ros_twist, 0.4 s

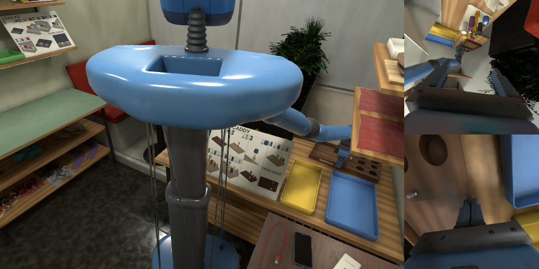R 373 -762 29, -1 -1 -100, -89 45 0, 7. L 511 -87 337, -3 -85 -53, 100 -4 0, 94. Base. Camera -763 -139 915, 82 12 -56, 16 -99 2

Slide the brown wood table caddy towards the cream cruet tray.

right_twist: {linear: {x: 0.057, y: 0.035, z: 0.000}, angular: {x: 0.00, y: -0.01, z: -0.22}}
right_gripper: {position: 0.000}
left_twist: {linear: {x: 0.000, y: 0.000, z: 0.000}, angular: {x: 0.00, y: 0.00, z: 0.00}}
left_gripper: {position: 0.094}
cmd_vel: {linear: {x: 0.000, y: 0.000}, angular: {z: 0.000}}
